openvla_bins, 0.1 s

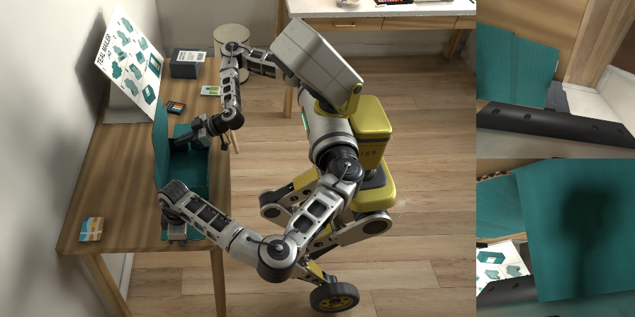R -201 -58 1328, -88 34 32, 3 73 -68, 2. L -157 231 1110, -1 68 73, 4 73 -68, 0. Base. Camera 985, 0 -68 -73

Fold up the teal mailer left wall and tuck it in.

128 128 128 128 128 128 0 129 125 125 139 130 128 3 128 128 128
